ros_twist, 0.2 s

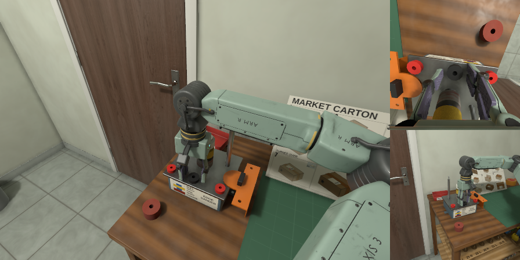R 588 177 113, 0 0 -100, -4 100 0, 51. Base. Head 22 35. Camera 238 33 544, 76 30 -58, 37 -93 0

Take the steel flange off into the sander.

twist: {linear: {x: 0.011, y: -0.001, z: 0.172}, angular: {x: 0.00, y: 0.00, z: 0.00}}
gripper: {position: 0.054}
cmd_vel: {linear: {x: 0.000, y: 0.000}, angular: {z: 0.00}}
head: {pan: 0.00, tilt: 0.00}
